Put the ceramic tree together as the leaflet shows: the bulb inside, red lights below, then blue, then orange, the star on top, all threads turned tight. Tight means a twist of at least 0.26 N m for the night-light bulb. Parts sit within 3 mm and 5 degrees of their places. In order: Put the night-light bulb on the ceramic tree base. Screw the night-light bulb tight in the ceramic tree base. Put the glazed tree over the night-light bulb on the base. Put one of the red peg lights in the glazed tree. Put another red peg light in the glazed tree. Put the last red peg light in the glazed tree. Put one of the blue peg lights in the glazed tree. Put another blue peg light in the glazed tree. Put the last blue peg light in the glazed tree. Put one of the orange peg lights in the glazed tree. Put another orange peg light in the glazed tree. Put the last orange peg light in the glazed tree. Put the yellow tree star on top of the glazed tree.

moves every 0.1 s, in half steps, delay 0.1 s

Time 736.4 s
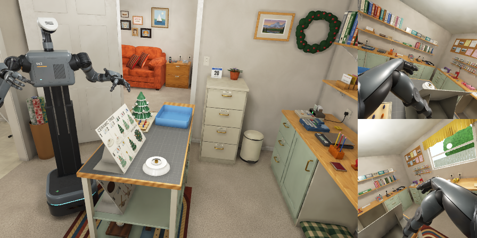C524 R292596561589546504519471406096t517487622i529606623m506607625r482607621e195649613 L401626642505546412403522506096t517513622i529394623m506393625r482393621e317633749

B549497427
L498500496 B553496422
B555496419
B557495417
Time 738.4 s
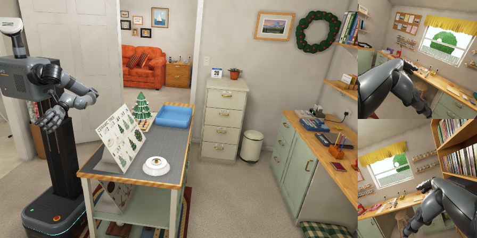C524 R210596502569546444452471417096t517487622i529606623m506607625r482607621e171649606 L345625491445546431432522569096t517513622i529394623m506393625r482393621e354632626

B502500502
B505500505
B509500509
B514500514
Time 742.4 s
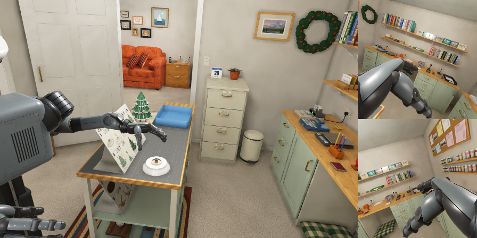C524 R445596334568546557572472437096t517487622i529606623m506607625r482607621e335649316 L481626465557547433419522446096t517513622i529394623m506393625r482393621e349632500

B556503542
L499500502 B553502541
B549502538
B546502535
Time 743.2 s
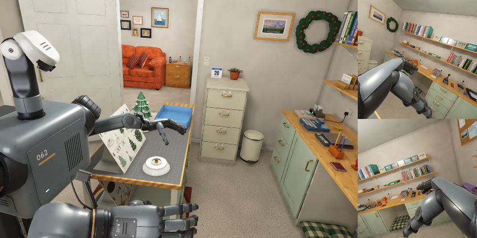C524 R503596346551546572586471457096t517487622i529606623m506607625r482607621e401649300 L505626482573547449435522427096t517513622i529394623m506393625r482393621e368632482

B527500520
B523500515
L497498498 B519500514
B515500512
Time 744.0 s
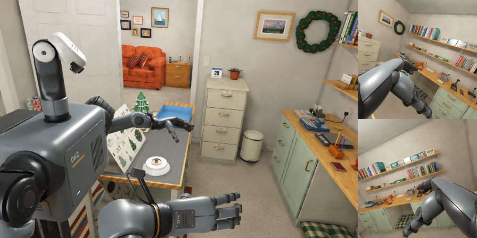C524 R524597353544546577589472466096t517487622i529606623m506607625r482607621e427649299 L514626488577547456442522421096t517513622i529394623m506393625r482393621e378632476

hold
hold
hold
hold
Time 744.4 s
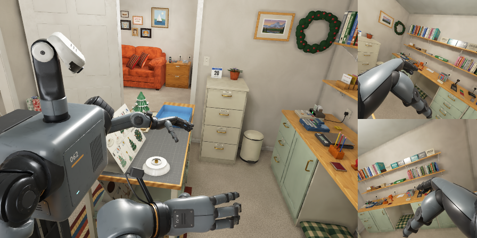C524 R524596353544546577589471466096t517487622i529606623m506607625r482607621e427649299 L513625489577547457442522421096t517513622i529394623m506393625r482393621e378632476

hold
hold
hold
hold
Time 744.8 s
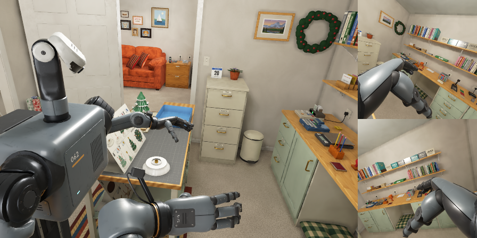C524 R524596353544546577590471466096t517487622i529606623m506607625r482607621e427649299 L513626489577547457442522421096t517513622i529394623m506393625r482393621e378632476

hold
B502500501
B506500503
B510500506
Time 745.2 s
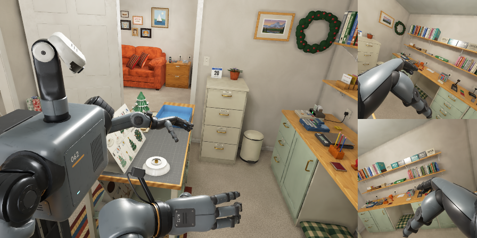C524 R524596354544546577590471466096t517487622i529606623m506607625r482607621e428649299 L513625489577546457443522421096t517513622i529394623m506393625r482393621e378632476

B513500508
B516500510
B520500511
B524500514
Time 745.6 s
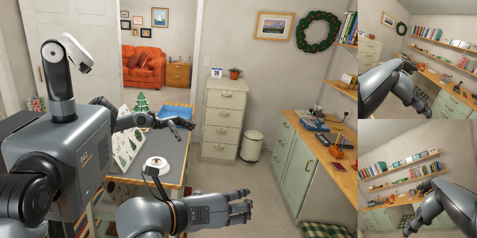C524 R532596356542546578591471469096t517487622i529606623m506607625r482607621e435649299 L516626491579547459445522419096t517513622i529394623m506393625r482393621e381632474

B527500516
B530500518
B533500520
B537501523
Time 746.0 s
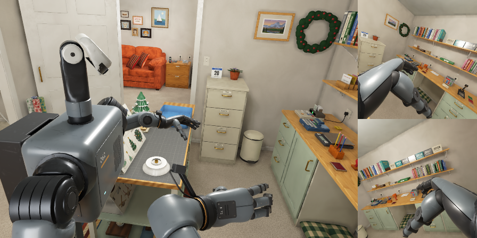C524 R546596361538546580592471473096t517487622i529606623m506607625r482607621e451649299 L523625495581547463449522417096t517513622i529394623m506393625r482393621e388632472

R502500501 B540501526
B543501527
B546501528
L502502501 B548501531
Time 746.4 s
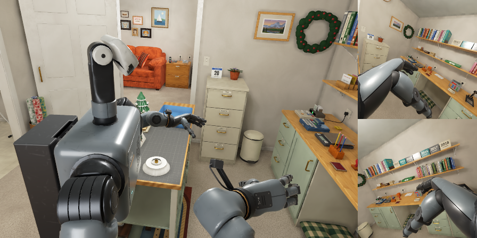C524 R565596371531546583594471481096t517487622i529606623m506607625r482607621e476649301 L533625502583547470456522413096t517513622i529394623m506393625r482393621e400632468

B551502533
B554502535
B557502536
B559502537
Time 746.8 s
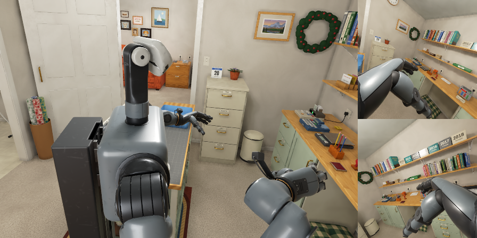C524 R589596385523546586595471490096t517487622i529606623m506607625r482607621e507649306 L543626513586547478465522409096t517513622i529394623m506393625r482393621e414632465

R503502502 L503500502 B561502539
B564502540
B565503541
B567503543
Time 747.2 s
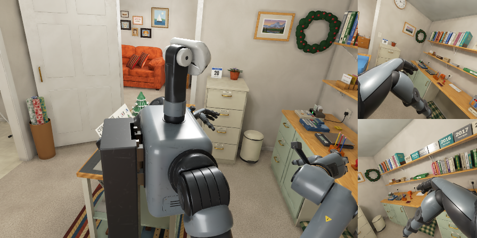C524 R617596404512546588596471501096t517487622i529606623m506607625r482607621e543649316 L556625526588547488476522406096t517513622i529394623m506393625r482393621e433632464

B569503544
B570503543
B571503545
B573503546
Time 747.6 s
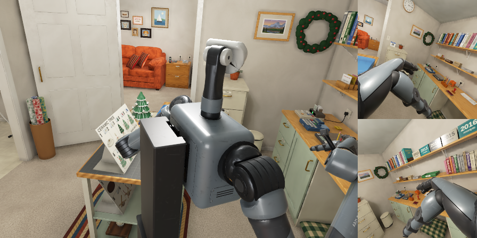C524 R644596430500546589595471514096t517487622i529606623m506607625r482607621e581649332 L567625542588547500489522403096t517513622i529394623m506393625r482393621e453632464

R500500503 B574504547
B575504548
B576504548
B578504547
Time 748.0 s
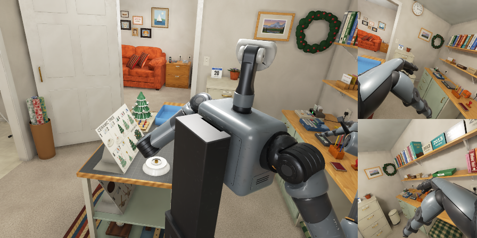C524 R668596462488546588592471528096t517487622i529606623m506607625r482607621e621649356 L576625562587547513503522403096t517513622i529394623m506393625r482393621e475632468

B578504548
B576504547
L497500500 B577504548
L496500499 B577504548
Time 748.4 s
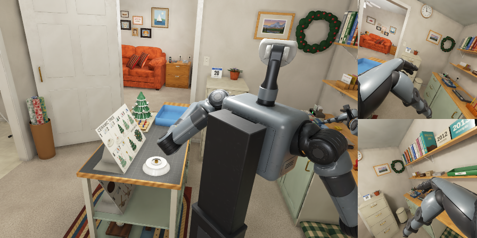C524 R689596498475546585587472541096t517487622i529606623m506607625r482607621e658649386 L584626583585547526517522404096t517513622i529394623m506393625r482393621e497632475

B577504547
B577504547
B576504547
B575503545
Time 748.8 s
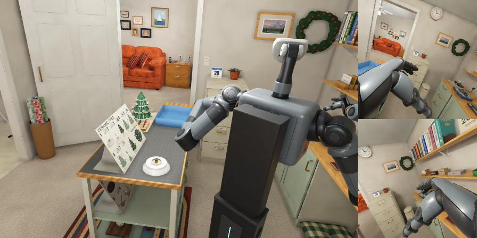C524 R704596537462546580579472554096t517487622i529606623m506607625r482607621e690649421 L587626605580547538531522408096t517513622i529394623m506393625r482393621e517632485

B575503545
B574503545
B572503545
B570503543
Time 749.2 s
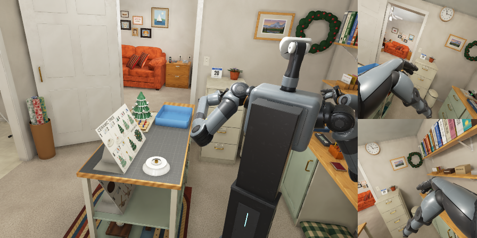C524 R713596575451546574571471564096t517487622i529606623m506607625r482607621e716649460 L587625626573547549544522413096t517513622i529394623m506393625r482393621e536632498

B569503542
B568503542
B566503540
B563502539
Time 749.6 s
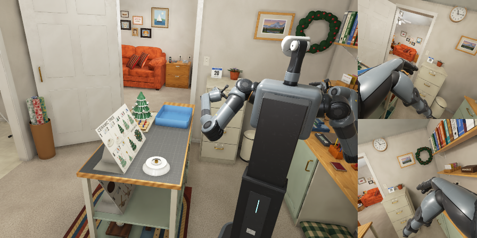C524 R717596612442546567562471573096t517487622i529606623m506607625r482607621e735649498 L585626646566547559555522420096t517513622i529394623m506393625r482393621e551632512

B561502536
B560502536
B557502535
B554502533
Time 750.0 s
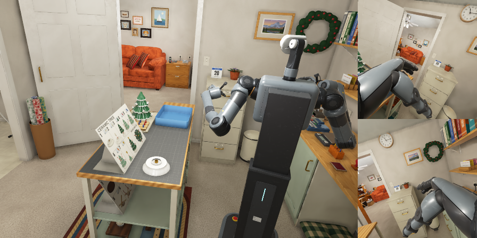C524 R715596645434546560553471580096t517487622i529606623m506607625r482607621e747649534 L581626663559547566564522427096t517513622i529394623m506393625r482393621e563632526

B552502532
B550501530
B547501527
L500500500 B544501526
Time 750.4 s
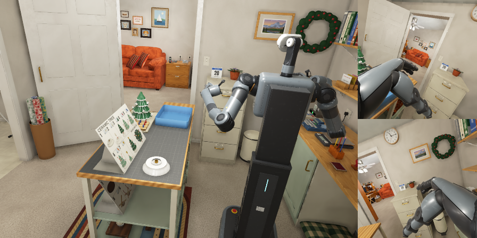C524 R712596672429546553545471585096t517487622i529606623m506607625r482607621e754649566 L576626677552547571571522433096t517513622i529394623m506393625r482393621e572632540

B541501526
B537501523
R500498497 B534501520
B531501518
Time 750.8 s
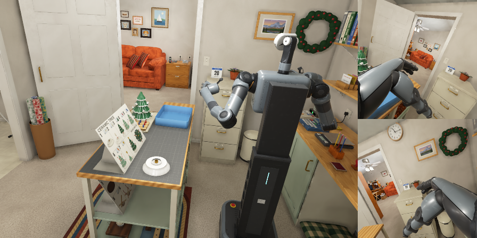C524 R707596693425546547538472588096t517487622i529606623m506607625r482607621e757649591 L571626688547547575576522439096t517513622i529394623m506393625r482393621e578632551

L501498498 B527500516
R502500497 B525500514
B521500512
B517500511
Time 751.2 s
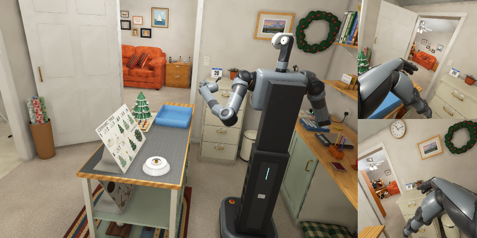C524 R703596707423546544534471590096t517487622i529606623m506607625r482607621e758649608 L568626695543547577579522443096t517513622i529394623m506393625r482393621e581632559

B514500510
R498498496 L500500497 B511500508
B507500506
hold
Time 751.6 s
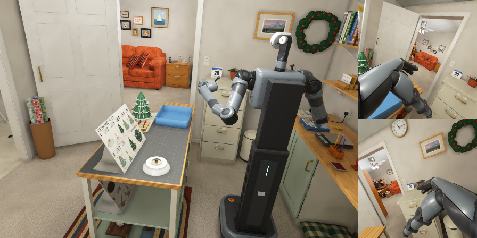C524 R701596713422546542532471590096t517487622i529606623m506607625r482607621e758649617 L566626698541547578580522445096t517513622i529394623m506393625r482393621e583632563

hold
hold
B500500500
B501500502
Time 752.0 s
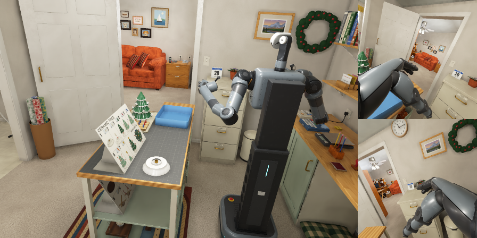C524 R701596713422546542531471590096t517487622i529606623m506607625r482607621e758649618 L566626698541547578580522445096t517513622i529394623m506393625r482393621e583632563

B501500507
B502500512
B502500517
B503500521
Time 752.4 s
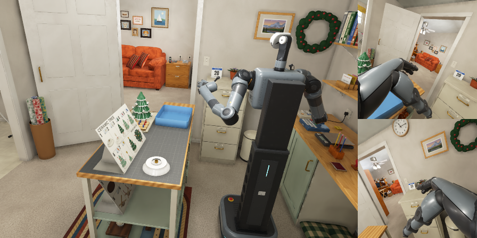C524 R698596715421546540529471591096t517487622i529606623m506607625r482607621e758649621 L564626697539547579582522447096t517513622i529394623m506393625r482393621e583632563

L498500499 B504500526
R499500502 B505500530
B505500534
B505500537
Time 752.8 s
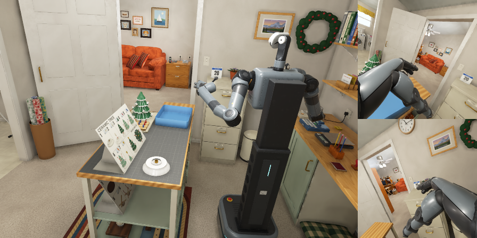C524 R688596720418546534522471593096t517487622i529606623m506607625r482607621e756649629 L556626690533547582586522453096t517513622i529394623m506393625r482393621e586632559

R498500499 B506500541
L500500497 B507500545
B508500549
B508500553
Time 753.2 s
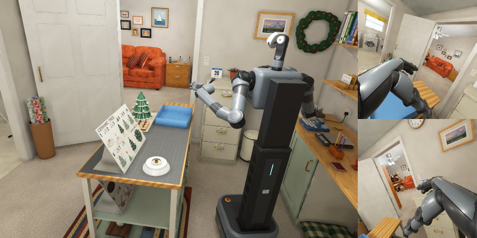C524 R672596725414546523510471595096t517487622i529606623m506607625r482607621e751649643 L545626679522547586591522465096t517513622i529394623m506393625r482393621e591632552

R499500502 B509500557
B509501560
B509501563
L498500499 B510501566
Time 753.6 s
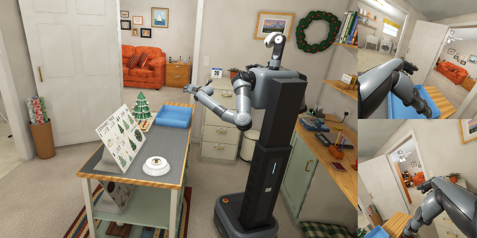C524 R650596729412546508493471596096t517487622i529606623m506607625r482607621e742649662 L532626661507547588596522481096t517513622i529394623m506393625r482393621e600632545

B511501569
B511501571
L500500500 B511501574
B512501577
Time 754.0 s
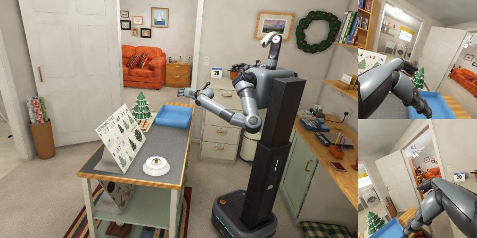C524 R623596728412546489474471592096t517487622i529606623m506607625r482607621e727649681 L521626638488547588598522501096t517513622i529394623m506393625r482393621e611632538

B512501579
R498500499 B512501580
B512501583
B513501585
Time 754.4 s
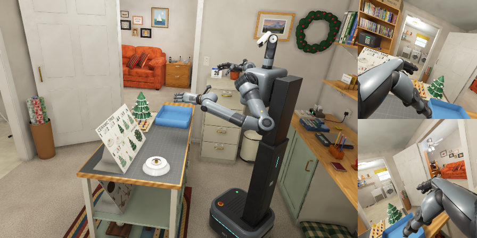C524 R592596721417546469453471583096t517487622i529606623m506607625r482607621e705649699 L515626609468547583595522524096t517513622i529394623m506393625r482393621e626632533

B513501585
B513501586
B513501587
B514502588
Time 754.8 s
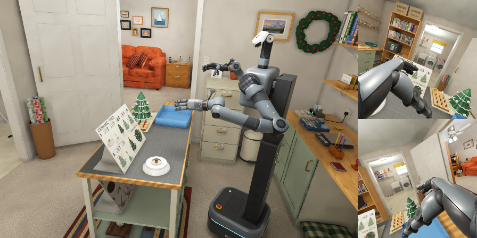C524 R563596705428546449433471569096t517487622i529606623m506607625r482607621e678649713 L517626577448547572585522547096t517513622i529394623m506393625r482393621e643632532

B514502588
B513502588
B513502588
B513502587
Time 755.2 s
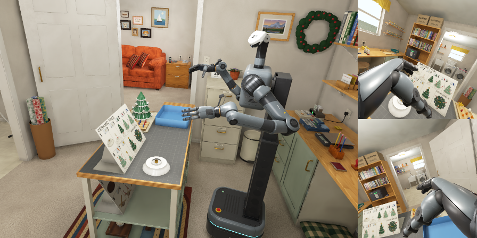C524 R537597681444546431417472548096t517487622i529606623m506607625r482607621e646649719 L527626545431547555570522568096t517513622i529394623m506393625r482393621e660632536

B513502586
L501500498 B513502586
B513502586
B513502585
